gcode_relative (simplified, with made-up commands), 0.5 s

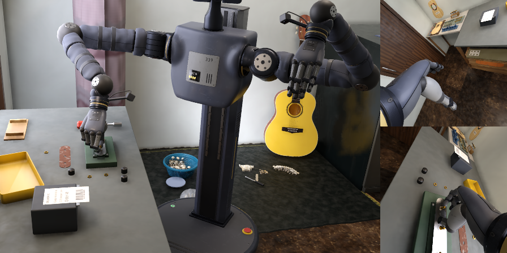R 507 -181 38, 0 0 -100, 94 35 0, 3, tips 18 33 107, 19 58 108, 6 44 66, -10 42 58, -22 41 53. L 374 410 346, 0 0 -100, -100 0 0, 96, tips 15 12 123, 21 -106 124, 4 -106 125, -13 -107 122, -28 -104 102. Camera 1607 669 740, -83 -39 -40, -45 89 6

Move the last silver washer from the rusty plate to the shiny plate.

T1 G91 G1 X0.0 Y0.1 Z-3.4 A0.0 B0.0 C0.0 S0.0
T1 M100 (thumb) -0.1 -1.1 -0.3
